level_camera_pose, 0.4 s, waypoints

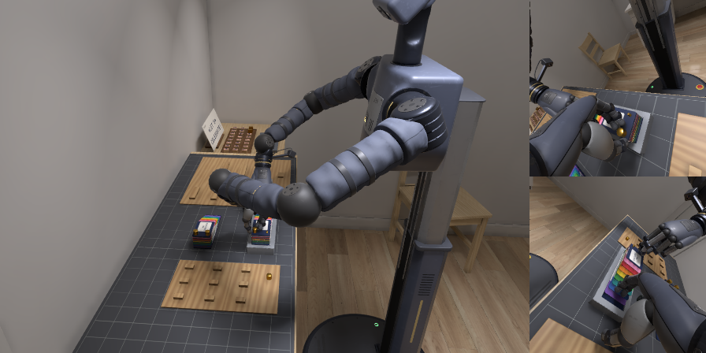R 5 749 1189, -1 100 -2, -8 -2 -100, 68, tips 15 5 124, 24 88 126, 6 88 125, -10 41 66, -22 39 59. L -29 708 995, 0 100 0, -73 0 -68, 21, tips 15 -29 124, 24 -65 125, 6 -65 126, -10 -40 66, -21 -39 59. Base. Camera 802, 0 47 88, 100 0 0
R501687547499600498492498400068t500500500i500500500m500500500r500500500l500500500 L493677499500600500427500432021t500500500i500500500m500500500r500500500l500500500 B500500500

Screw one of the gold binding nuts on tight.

R502689548500600500492500400069m499502501l500501500 L493678499500600500474500403020
